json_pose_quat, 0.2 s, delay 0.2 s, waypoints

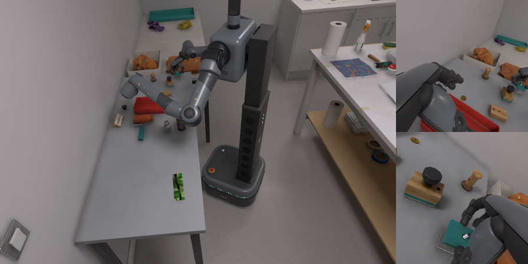R 528 -140 911, -3 0 -100, 90 43 -3, 21, tips 17 21 108, 26 71 109, 6 45 63, -14 42 56. L 482 292 1063, -19 -71 -67, -97 26 0, 96, tips 17 13 122, 29 -106 123, 6 -107 125, -18 -107 121. Base. Camera -394 1221 1873, 36 -62 -69, -89 -45 -6
{"right": {"position": [0.528, -0.140, 0.911], "rotation": [0.012, -0.534, -0.845, 0.009], "gripper": 0.021, "thumb": [0.017, 0.021, 0.108], "index": [0.026, 0.071, 0.109], "middle": [0.006, 0.045, 0.063], "ring": [-0.014, 0.042, 0.056]}, "left": {"position": [0.482, 0.292, 1.063], "rotation": [0.320, 0.558, -0.725, 0.246], "gripper": 0.096, "thumb": [0.017, 0.013, 0.122], "index": [0.029, -0.106, 0.123], "middle": [0.006, -0.107, 0.125], "ring": [-0.018, -0.107, 0.121]}, "base": [0.000, 0.000, 0.000]}

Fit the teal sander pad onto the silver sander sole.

{"right": {"position": [0.528, -0.140, 0.900], "rotation": [0.006, -0.531, -0.847, 0.009], "gripper": 0.007, "thumb": [0.019, 0.033, 0.104], "index": [0.025, 0.059, 0.105], "ring": [-0.013, 0.042, 0.057]}, "left": {"rotation": [0.319, 0.560, -0.724, 0.246], "index": [0.029, -0.106, 0.124]}}
